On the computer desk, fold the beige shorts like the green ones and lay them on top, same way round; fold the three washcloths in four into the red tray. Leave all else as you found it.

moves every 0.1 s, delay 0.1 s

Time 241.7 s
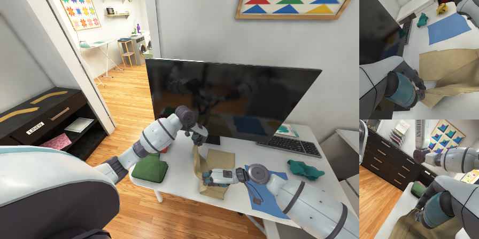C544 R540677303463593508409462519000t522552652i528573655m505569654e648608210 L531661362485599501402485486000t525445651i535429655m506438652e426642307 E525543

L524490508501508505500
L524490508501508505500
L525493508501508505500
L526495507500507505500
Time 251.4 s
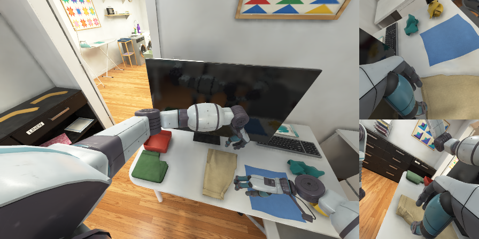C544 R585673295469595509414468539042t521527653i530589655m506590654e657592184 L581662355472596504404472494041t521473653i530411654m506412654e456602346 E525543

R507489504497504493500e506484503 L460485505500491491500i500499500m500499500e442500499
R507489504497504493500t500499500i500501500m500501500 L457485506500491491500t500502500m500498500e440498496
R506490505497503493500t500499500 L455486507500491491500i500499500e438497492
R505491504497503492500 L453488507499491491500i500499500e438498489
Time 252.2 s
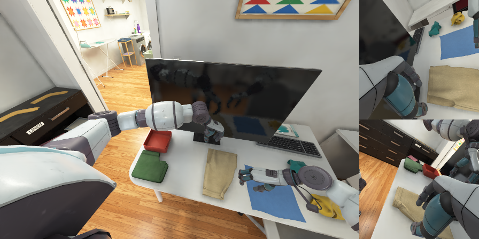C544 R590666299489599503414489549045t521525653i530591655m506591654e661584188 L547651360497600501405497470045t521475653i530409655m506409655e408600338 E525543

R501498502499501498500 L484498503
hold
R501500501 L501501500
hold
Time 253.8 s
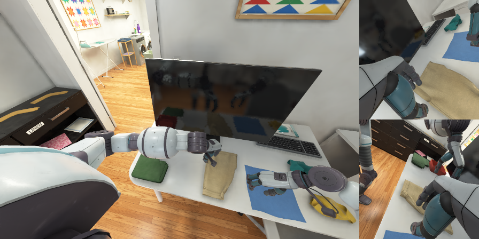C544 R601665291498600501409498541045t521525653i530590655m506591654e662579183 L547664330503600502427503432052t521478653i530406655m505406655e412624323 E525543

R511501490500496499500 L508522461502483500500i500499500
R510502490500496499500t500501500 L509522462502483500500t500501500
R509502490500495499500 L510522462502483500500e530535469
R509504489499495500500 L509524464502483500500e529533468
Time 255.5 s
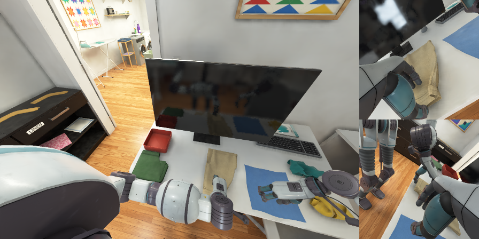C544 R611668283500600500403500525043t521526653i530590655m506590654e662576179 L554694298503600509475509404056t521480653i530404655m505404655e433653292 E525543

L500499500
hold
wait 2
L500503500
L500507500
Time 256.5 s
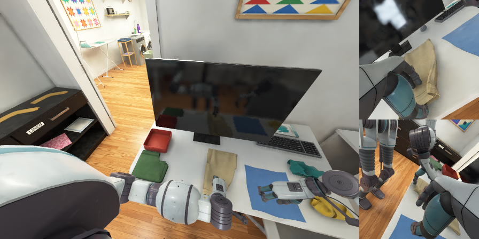C544 R611668283500600500403500525043t521526653i530590655m506590654e662576178 L554698298502600509475509404056t521480653i530404655m505404655e432653291 E525543

L500505500
L499505500
hold
Lt501501501
Lt501499501i500502500m500502500
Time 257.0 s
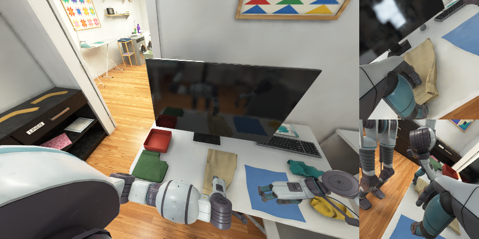C544 R611668283500600500403500525043t521526653i530590655m506590654e662576179 L554698298503600507475508404055t521479653i530404655m505403655e432653291 E525543

Lt501500501i500501500m500501500
Lt501487499i500509499m500505499
Lt502474495i500517497m501509498
L500504501t503464491i500523495m501513497
Lt503469491i499519495m501513497
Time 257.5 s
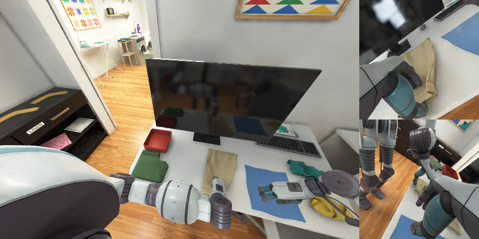C544 R611668283500600500403500525043t521526653i530590655m506590654e662576179 L554698298502600507475508404030t522464651i530416653m506410653e432653291 E525543

Lt502484495i499512497m500511498
Lt500497500i500505500m500506500
Lt499505503i500501501m500502501
Lt499507503i500499501
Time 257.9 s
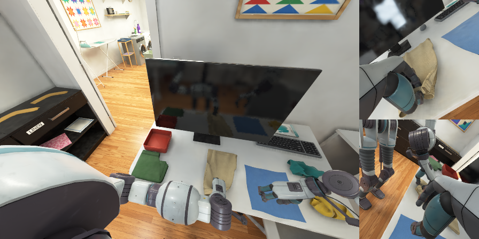C544 R611668283500600500403500525043t521526653i530590655m506590654e662576179 L554699298503600509475509404004t524448647i529426651m506421652e432653291 E525543

Lt499509503i500497501m500499501
Lt499512503i500493502m499496501
Lt499514503i500491502m499495502
Lt499511502i500492502
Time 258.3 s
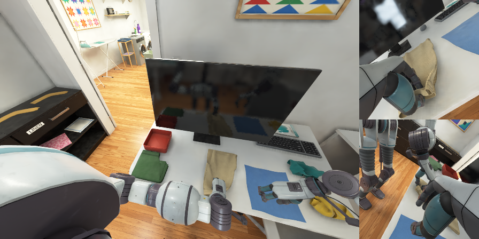C544 R611668283500600500403500525043t521526653i530590655m506590654e662576179 L554699298503600509475509404018t522459651i529422653m506420653e432653291 E525543

Lt499510502i501493502m500496502
Lt499503502i501498501m500499501
Lt500503501
Lt501490498i500508498m500504499
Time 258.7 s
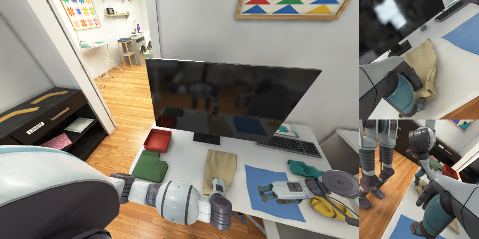C544 R611668283500600500403500525043t521526653i530590655m506590654e662576179 L554698298503600509475509404027t522464653i530416655m506417654e432653291 E525543

L500504500t502479494i499516496m500508498
Lt503469489i499521493m501511496
Lt503474490i499517494m501510497
Li500514495m500508497
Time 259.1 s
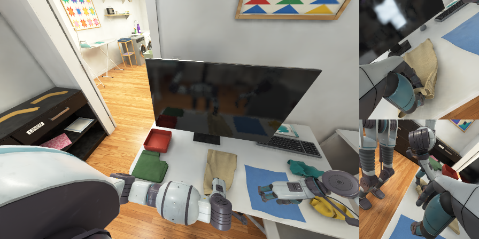C544 R611668283500600500403500525043t521526653i530590655m506590654e662576179 L555699298503600509475509404002t523447648i529426652m506424652e432653291 E525543

L499502500t502482492
Li500515495m500507498
Lt502481492i500516494
L500503500i499517494m501507498
Lt502480492m501508498
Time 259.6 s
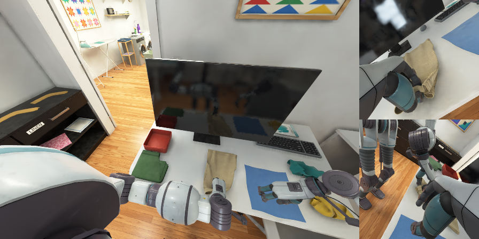C544 R611668283500600500403500525043t521526653i530590655m506590654e662576179 L555699299503600509475509404000t524447649i529426653m506427652e432653291 E525543

Li499518494
Lt502479491
Li500519493m500508497
Lt502478490i500520493
Lm500508497
hold
Lt502477490i500520492m500509497
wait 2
Lt502476489i500521492
L499503500m501509496
L499498500
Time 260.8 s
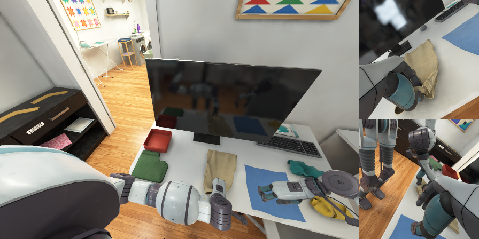C544 R611668283500600500403500525043t521526653i530590655m506590654e662576179 L555698299503600509475510404000t524447650i530427654m506429653e432653291 E525543

L499492501e502498505
L500484503e503497508
L501478505t502475489e504496508
L501475506499500500500e505497507
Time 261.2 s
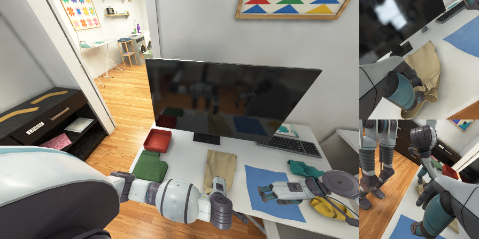C544 R611668283500600500403500525043t521526653i530590655m506590654e662576178 L554693299503600509475509404000t524447650i531427654m506430653e433652293 E525543

L501475507i498521491e505496508
L501476508499500501500i498522491m501509496e505496509
L501476509499500501500e506495509
L501477511498500501500t502475488e506496510
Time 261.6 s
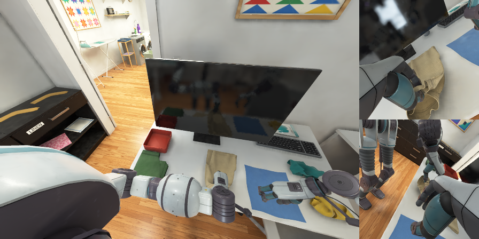C544 R611668283500600500403500525043t521526653i530590655m506590654e662576178 L555683303502600508475508404000t524447650i529426654m506430653e435651297 E525543

L501477512i500523491e505496510
L501477513e506495511
L501478514499500500500e505494511
L501483512m500509496e504495509
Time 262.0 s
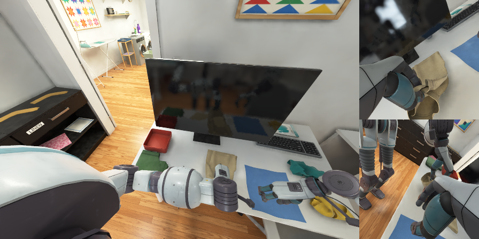C544 R611668283500600500403500525043t521526653i530590655m506590654e662576178 L555673308502600506475506403000t524447651i530427655m507430653e437649301 E525543

L501488509e503496506
L500494504t502474488
hold
L500500500
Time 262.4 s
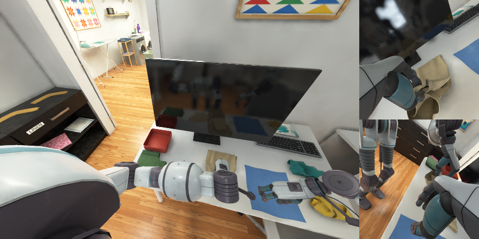C544 R611668283500600500403500525043t521526653i530590655m506590654e662576178 L555670310502600505475506403000t524447651i530427655m506430653e437648302 E525543

hold
hold
hold
L500501500
hold
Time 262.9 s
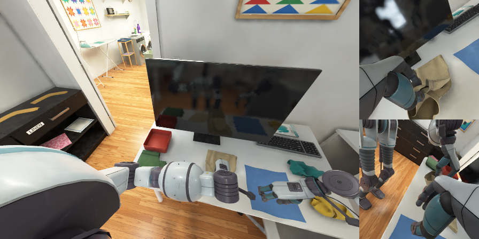C544 R611668283500600500403500525043t521526653i530590655m506590654e662576178 L555670310502600505475506403000t524447651i530427655m506430653e437648302 E525543

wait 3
R501500500 L501500501 B499500500
R502500501 L502500502 B497501501
R504500502 L504500503 B496501502
R505500503500501500500 L505500503 B494502503
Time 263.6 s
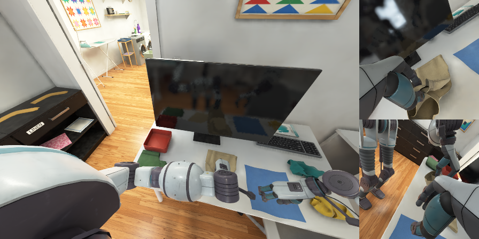C544 R611668283500600500403500525043t521526653i530590655m506590654e661576178 L556671311502600505475506403000t524447651i530427655m506430653e438648302 E525543

R506500504 L507499505 B492502503
R508500504 L509499506500501500500 B490502503
R509500505 L510499506 B489503504
R511500505500501500500 L511500507500501500500 B488503505
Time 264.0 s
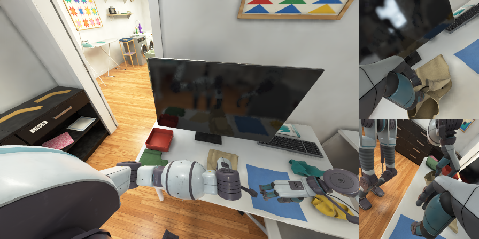C544 R614668285500600500403500526043t521526653i530590655m506590654e661577179 L559670313502600505474506404000t524447651i530427655m506430653e441647303 E525543

R511500506 L512500508500501500500 B487504505
R512499507500502499500 L513500509500501500500e510497507 B486504505
R513500508 L514500509500501500500 B485504506
R513500508 L514500510500501500500 B484504506
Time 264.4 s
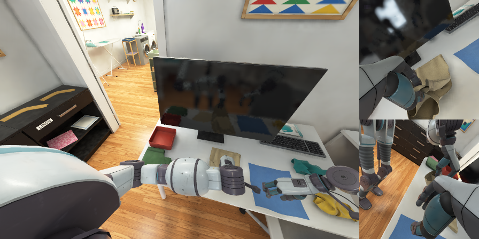C544 R619668287500600500404500528043t521526653i530590655m506590654e661577180 L564670316501600505473505404000t524447651i530427655m506430653e445646305 E525543

R514500507501501500500e501498505 L515500510500502500500 B483504506
R514500507 L516499510 B483504506
R515500508500502500500 L515499510 B483504507
R514500508 L516500510500501499500 B483504507
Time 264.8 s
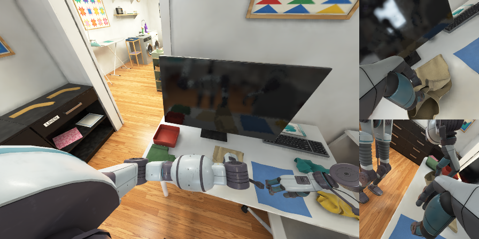C544 R625668291500600501404500529043t521526653i530590655m506590654e662577183 L570670321501600505471505405000t524447651i530427655m506430653e450645307 E525543

R514500508 L516500510 B483504507
R514500507500501500500 L515499510500502500500 B484504506
R514500507 L514499509e511495506 B485504506
R513500506500502499500 L514500509e510495506 B485504505
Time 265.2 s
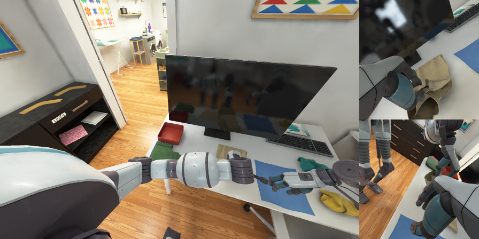C544 R631668294500600500405500531043t521526653i530590655m506590654e662578185 L577670325501600505469505405000t524447651i530427655m506430653e455644308 E525543

R512500507 L513500508500501499500 B486504505
R511501505 L512500507 B487504505
R510500505500501500500 L510499506 B489503505
R508500505 L510500506500501500500 B490502504
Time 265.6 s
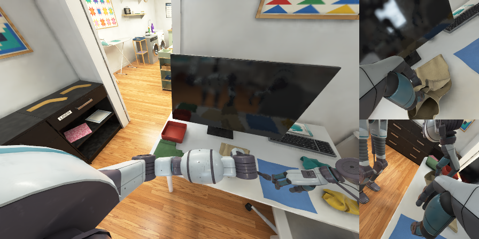C544 R636668296500600500405500532043t521526653i530590655m506590654e662579187 L582670328502600505468505405000t524447651i530427655m506430653e459643310 E525543

R508500504 L508500505 B492502503
R506500503 L507500503 B493502502
R504500502 L505500503 B495502502
R502500501 B496501502
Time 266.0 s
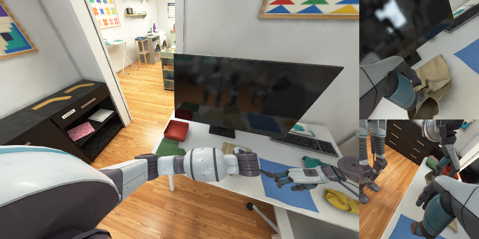C544 R638668298500600500405500533043t521526653i530590655m506590654e662579188 L585670330502600505467505406000t524447651i530427655m506430653e462642310 E525543

R502500501 L501500501
hold
hold
hold
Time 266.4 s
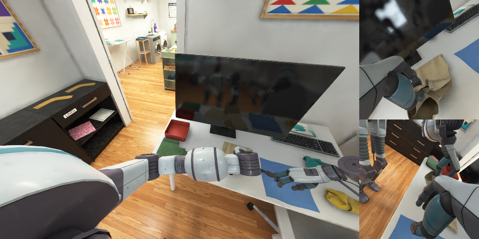C544 R639668298500600500406500533043t521526653i530590655m506590654e662579188 L586670330502600505467505406000t524447651i530427655m506430653e462642311 E525543

hold
hold
L502491504
L504485509
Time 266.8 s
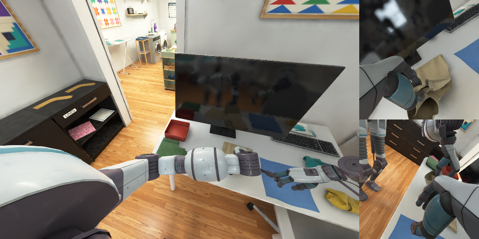C544 R639668298500600500406500533043t521526653i530590655m506590654e662579188 L586670330502600505467505406000t524447651i530427655m506430653e463642311 E525543

L506479513
L505479515
L505475516
L505473517e508487514
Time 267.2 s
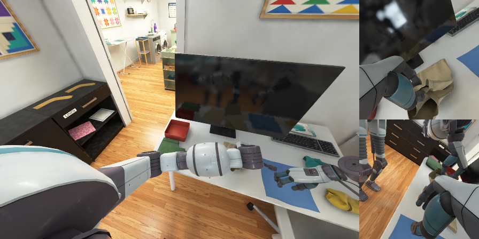C544 R639668298500600500406500533043t521526653i530590655m506590654e662579188 L587662335502600505467505406000t524447651i530427655m506430653e466639314 E525543

L504472517e508486515
L502473516
L501474514
L500472513
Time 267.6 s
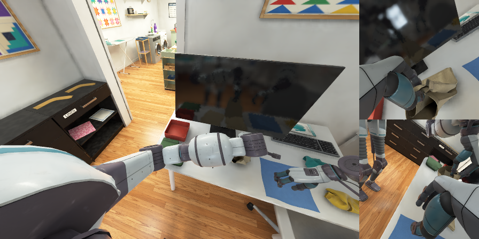C544 R639668298500600500406500533043t521526653i530590655m506590654e662579188 L589651342502600505467505406000t524447651i530427655m506430653e469634320 E525543

L499472512501500500500
L497474510
L496474509e502488512
L494473508
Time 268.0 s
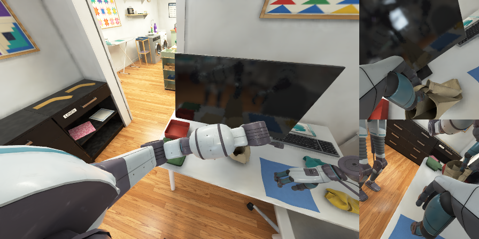C544 R639668298500600500406500533043t521526653i530590655m506590654e662579188 L588640346502600505467506406000t524447651i530426655m506430653e471630324 E525543

L492472508
L490471507
L488471507
L486471508500499500500
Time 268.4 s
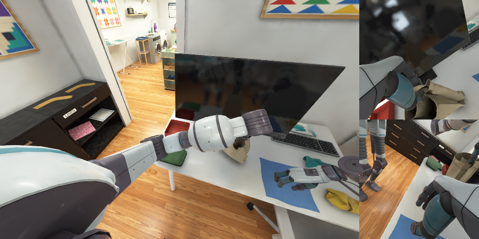C544 R639668298500600500406500533043t521526653i530590655m506590654e662579188 L585629350502600506467506406000t524447651i530426655m506430653e470626327 E525543

L485472509e495488511
L483475510e493488511
L482477510e491489510
L481481509499499501500e490492508
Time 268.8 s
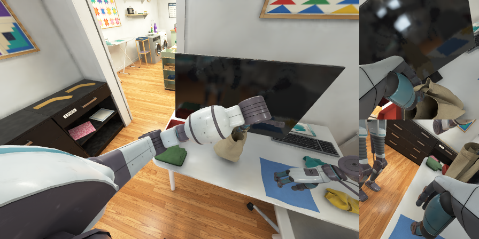C544 R639668298500600500406500533043t521526653i530590655m506590654e662579188 L578618353502600506468506406000t524447651i530426655m506430653e467621332 E525543

L479484509e487494507
L477487509e484496506
L475489508e480497505
L473489507e478497505
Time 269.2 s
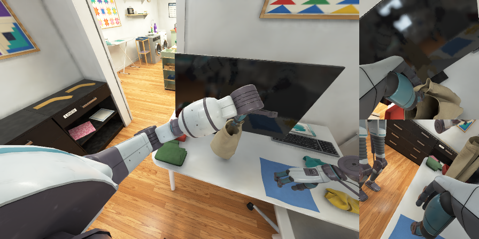C544 R639668298500600500406500533043t521526653i530590655m506590654e662579188 L570612357502600505469505405000t524447651i530426655m506430653e461619334 E525543

L473490507
L473494506
L477496505
L482497504
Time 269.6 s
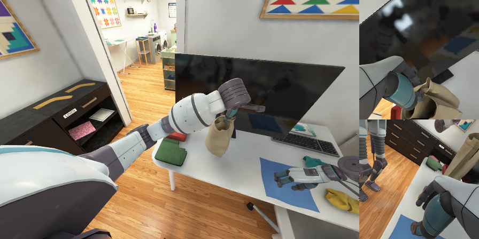C544 R639668298500600500406500533043t521526653i530590655m506590654e662579188 L559609360502600505469505405000t524447651i530426655m506430653e452619335 E525543

L490498502
hold
hold
hold
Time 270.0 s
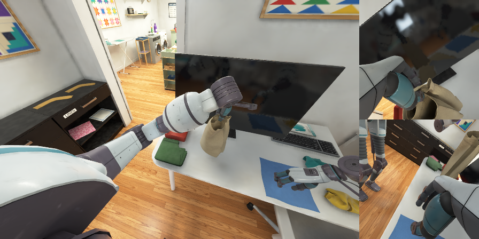C544 R639668298500600500406500533043t521526653i530590655m506590654e662579188 L555608360502600505469505405000t524447651i530426655m506430653e450619335 E525543

hold
L500500500
hold
L501501501
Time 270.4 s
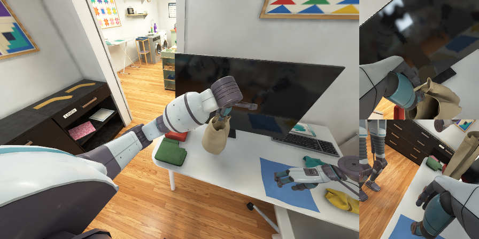C544 R639668298500600500406500533043t521526653i530590655m506590654e662579188 L555608360501600505469505405000t524447651i530426655m506430653e450619335 E525543

hold
hold
hold
hold
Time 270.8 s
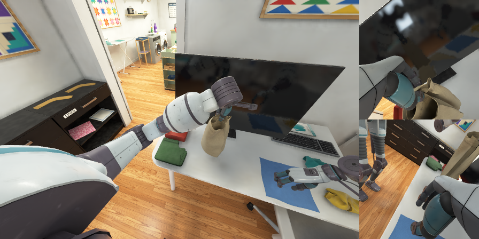C544 R639668298500600500406500533043t521526653i530590655m506590654e662579188 L555609361501600505469505405000t524447651i530426655m506430653e450619335 E525543

hold
hold
hold
hold
